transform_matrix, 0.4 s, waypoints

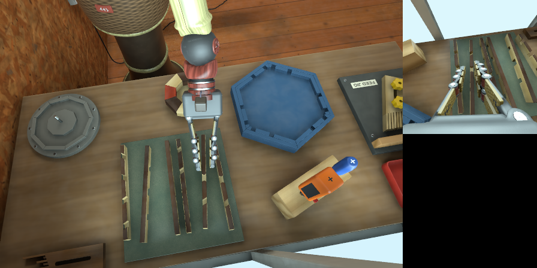R 702 431 93, 72 14 -68, 18 -98 0, 22. Camera 898 464 702, -40 -8 -91, -14 99 -2
matrix: 0.671 0.184 0.718 0.702 0.123 -0.983 0.137 0.431 0.731 -0.003 -0.682 0.093; gripper: 0.022

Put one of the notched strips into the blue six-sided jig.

matrix: 0.672 0.176 0.719 0.700 0.120 -0.984 0.129 0.425 0.731 -0.001 -0.683 0.089
